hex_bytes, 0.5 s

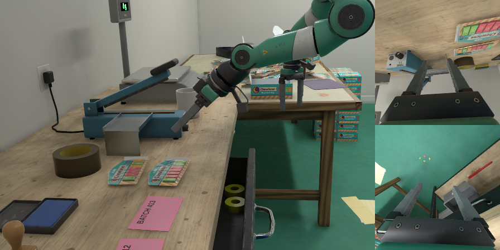R 369 385 1479, 0 100 0, -84 0 -55, 80. L -34 297 1003, -67 70 23, -32 0 -95, 50. Base. Camera 1279, -2 29 96, 100 6 0

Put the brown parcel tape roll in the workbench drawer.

8008008008008008000002D89FC9D870565D74D5E8800800800
